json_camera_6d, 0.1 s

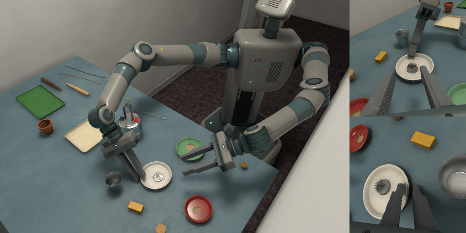R -132 218 925, 46 84 29, -88 39 27, 18. L 37 169 874, -89 38 27, -10 -71 70, 50. Camera 836, -1 -70 -71
{"right": {"position": [-0.132, 0.218, 0.925], "rotation": [-0.110, 0.383, -0.917, -0.882, 0.389, 0.267], "gripper": 0.018}, "left": {"position": [0.037, 0.169, 0.874], "rotation": [-0.456, -0.590, -0.666, -0.095, -0.712, 0.696], "gripper": 0.050}}

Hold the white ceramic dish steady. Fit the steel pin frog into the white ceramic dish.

{"right": {"position": [-0.132, 0.218, 0.925], "rotation": [-0.111, 0.383, -0.917, -0.883, 0.386, 0.268], "gripper": 0.018}, "left": {"position": [0.037, 0.169, 0.874], "rotation": [-0.455, -0.590, -0.666, -0.095, -0.712, 0.696], "gripper": 0.050}}
